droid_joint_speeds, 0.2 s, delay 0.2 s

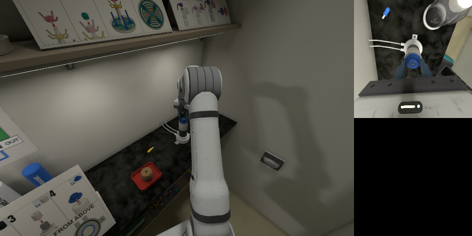R joints 19 36 85 0 59 -144, 632 -196 176, 1 0 -100, -82 -57 0, 36. Torso joints 541. Base. Camera 3 116 726, 73 -31 -61, -39 -92 0

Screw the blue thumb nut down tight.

[0.00, 0.00, 0.00, 0.00, 0.00, 0.00, 0.87, 0.000, 0.000, 0.000, 0.00]
